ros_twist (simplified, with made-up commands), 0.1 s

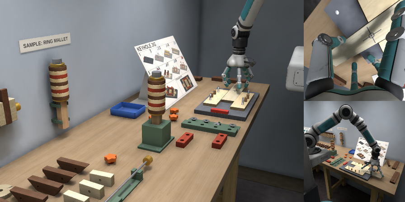R 418 -423 889, 0 2 -100, 100 0 0, 79, tips 0 -48 147, 111 -36 131, 28 38 146, -28 38 147, -111 -36 131. Base. Camera 129 1112 1309, 42 -85 -32, -90 -44 -1

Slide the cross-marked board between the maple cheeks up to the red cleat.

twist: {linear: {x: 0.059, y: -0.271, z: -0.003}, angular: {x: -0.06, y: 0.01, z: -0.04}}
gripper: {position: 0.078}
thumb: {thumb_x: 0.000, thumb_y: 0.000, thumb_z: 0.000}
index: {index_x: 0.000, index_y: 0.000, index_z: 0.000}
middle: {middle_x: 0.000, middle_y: 0.000, middle_z: 0.000}
ring: {ring_x: 0.000, ring_y: 0.000, ring_z: 0.000}
little: {little_x: 0.000, little_y: 0.000, little_z: 0.000}
cmd_vel: {linear: {x: 0.000, y: 0.000}, angular: {z: 0.00}}
